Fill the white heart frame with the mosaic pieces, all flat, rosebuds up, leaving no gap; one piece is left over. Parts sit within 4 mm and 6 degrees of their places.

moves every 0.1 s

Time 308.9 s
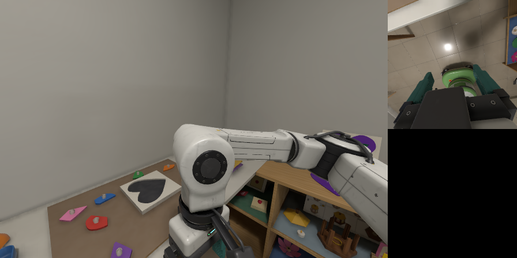C514 R497581298500600500577500564094e573535326 E460514

hold
B501500500
B504499501
R500500500 B508497501
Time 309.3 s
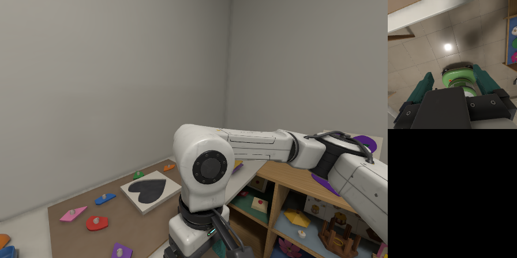C514 R497581299500600500577500564094e573536326 E460514

B511496501
B515495502
B519493503
B522492503
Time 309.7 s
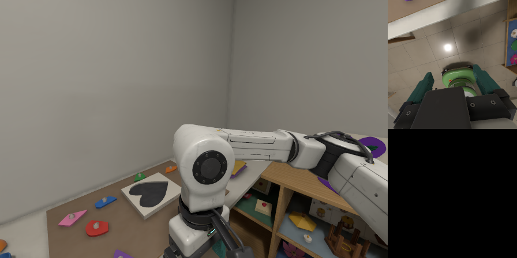C514 R501580298500600500577500564094e578535325 E460514

B525491504
B529490505
B532489505
B534488505
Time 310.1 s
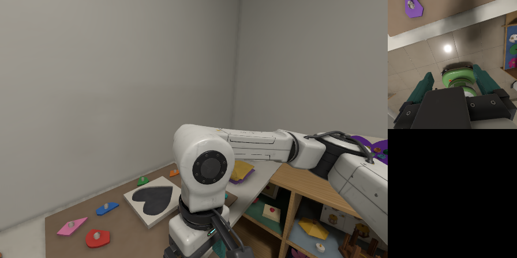C515 R500580300500600500577500564094e578535327 E460514

B536487505
B539487505
B540486506
B541486506
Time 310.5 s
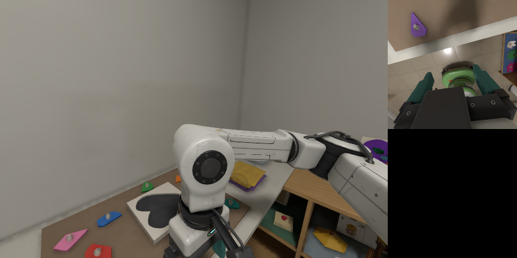C515 R502581301500600500576500565094e579536327 E460514

B542485506
B543485506
B544485506
B543485506
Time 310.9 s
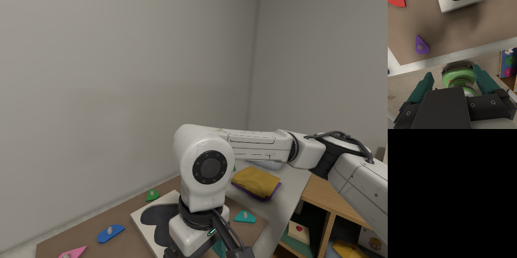C515 R498582299500600500577500563094e576537324 E460514

B542485506
B542486506
B541486506
B539487506
